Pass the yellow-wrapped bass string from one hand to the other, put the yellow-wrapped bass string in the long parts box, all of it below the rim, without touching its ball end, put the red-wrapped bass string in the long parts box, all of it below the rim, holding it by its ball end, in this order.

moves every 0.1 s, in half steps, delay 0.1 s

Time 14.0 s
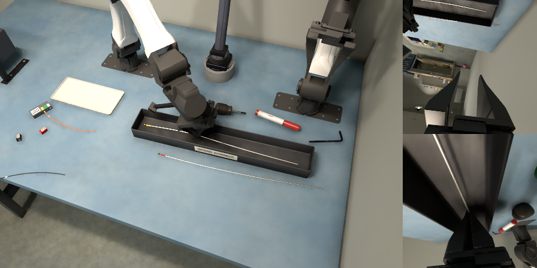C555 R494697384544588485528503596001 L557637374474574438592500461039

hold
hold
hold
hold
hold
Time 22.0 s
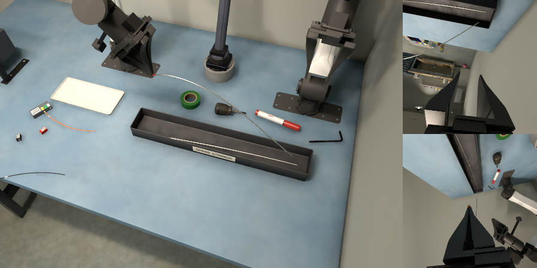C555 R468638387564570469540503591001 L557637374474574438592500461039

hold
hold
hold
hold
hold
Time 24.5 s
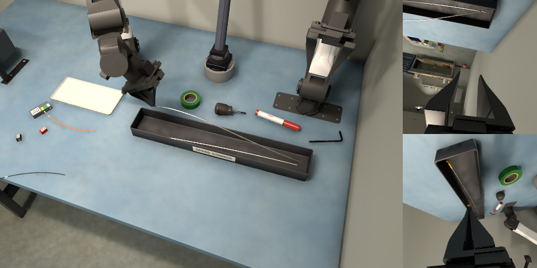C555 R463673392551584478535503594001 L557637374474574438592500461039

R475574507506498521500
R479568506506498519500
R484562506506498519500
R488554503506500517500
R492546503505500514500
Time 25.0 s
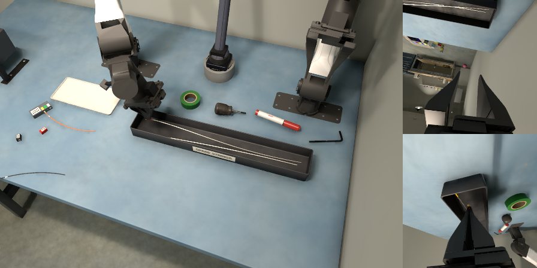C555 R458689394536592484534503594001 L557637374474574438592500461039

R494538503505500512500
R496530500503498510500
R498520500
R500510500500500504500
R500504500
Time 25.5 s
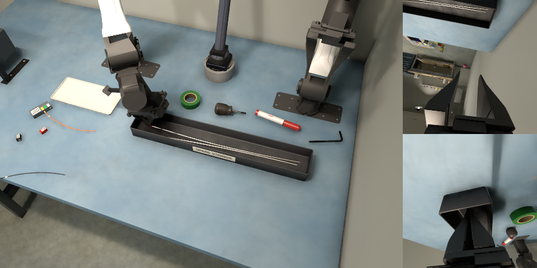C555 R457696394529595486533503594001 L557637374474574438592500461039

hold
hold
R500500498500500500511
hold
hold
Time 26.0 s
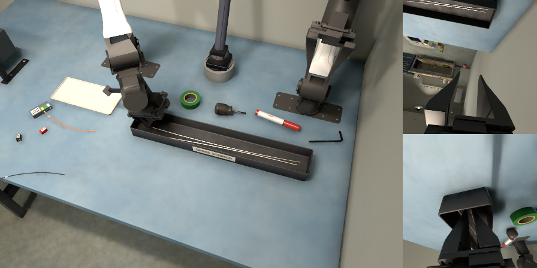C555 R457697394529595487533503594012 L557637374474574438592500461039

hold
R500498500
R500488500
R500474500
R498450504500504500500
R495428513500508498523
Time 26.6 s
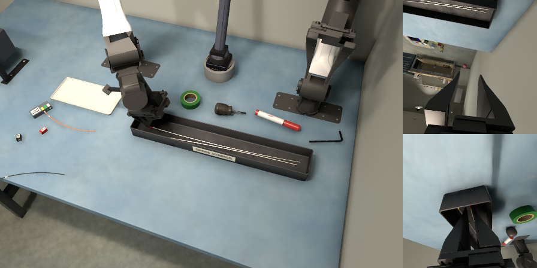C555 R457694394529595487533503594012 L557637374474574438592500461039

R489410531498520496500
R481404550495532494534
R474410563495540492500
R472422563495542492505
R475440553495534492500
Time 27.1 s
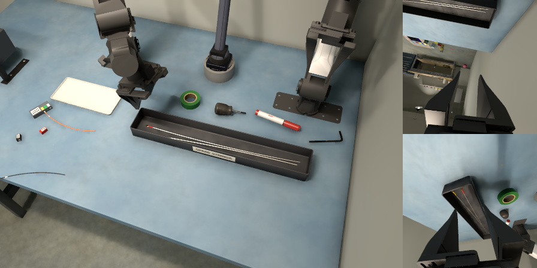C555 R454675402529593479549504587055 L557637374474574438592500461039

R482458538496524496500
R490478521498514498500
hold
hold
hold
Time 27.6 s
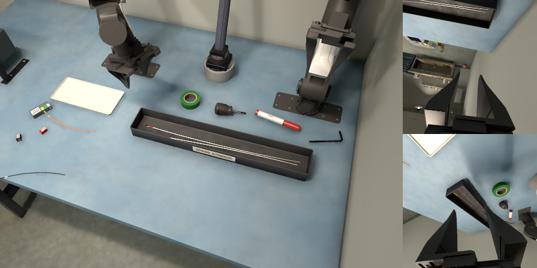C555 R450666410528592472564504577060 L557637374474574438592500461039

hold
hold
hold
hold
hold
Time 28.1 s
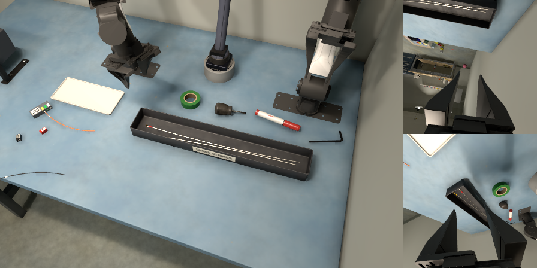C555 R450666410528592472564504577060 L557637374474574438592500461039

hold
hold
hold
hold
hold
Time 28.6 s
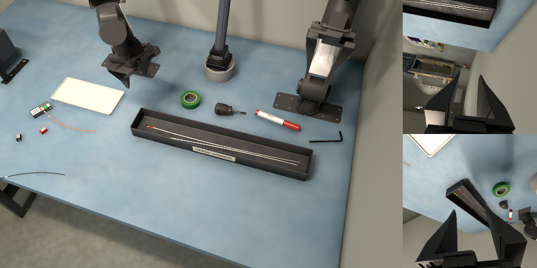C555 R450666410528592472564504577060 L557637374474574438592500461039

done
